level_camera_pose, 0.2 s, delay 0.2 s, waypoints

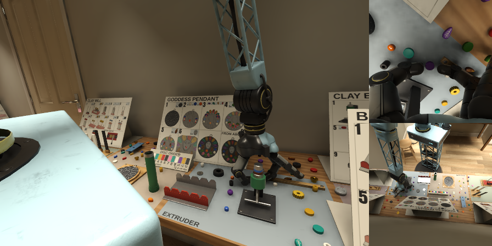R 216 355 504, 9 100 1, 99 -9 11, 27, tips 0 -26 157, 30 125 157, 0 24 160, -30 123 159. Camera 1141, -2 26 97, 100 8 0
R554589376509600501599491511027t500500500i500500500m500500500r500500500

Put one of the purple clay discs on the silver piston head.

R554588376509600501599491511016t500505500i500499500m500494500r500502498
